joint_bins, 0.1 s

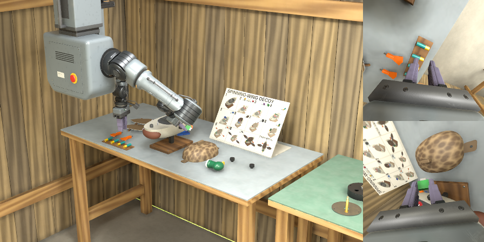R joints 26 58 -61 126 -17 -68 12, 464 -223 972, 69 -4 -72, -70 19 -68, 29. L joints 90 24 -125 118 -58 -16 -75, 331 121 913, 0 0 -100, -96 -26 0, 27. Torso joints 767. Base. Camera -1512 -1988 1941, 70 63 -34, 67 -74 -1

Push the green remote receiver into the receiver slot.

117 104 159 123 92 121 156 0 128 128 128 128 128 128 128 74 128 128 128 128
